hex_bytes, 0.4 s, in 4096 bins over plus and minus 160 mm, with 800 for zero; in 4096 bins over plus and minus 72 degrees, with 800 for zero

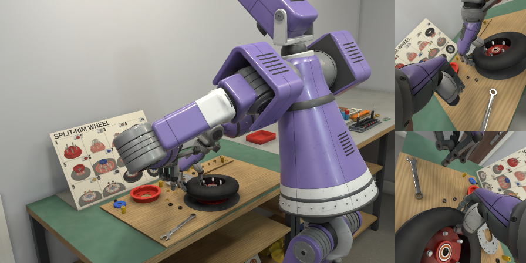R -50 642 1340, 10 99 7, -99 11 -13, 40, tips 12 19 124, 24 73 125, 4 76 126, -13 70 122. L -111 587 1218, 0 100 0, 24 0 -97, 0, tips 21 -45 80, 18 -47 124, 6 -44 74, -10 -40 66. Base. Camera 709, -1 31 95, 100 5 0

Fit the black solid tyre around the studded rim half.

8088228A88567FE7FCBF28158017FA8008008007FB7F67F2800800800800800800800800800FFF800800800800800800800800800800800800800800800
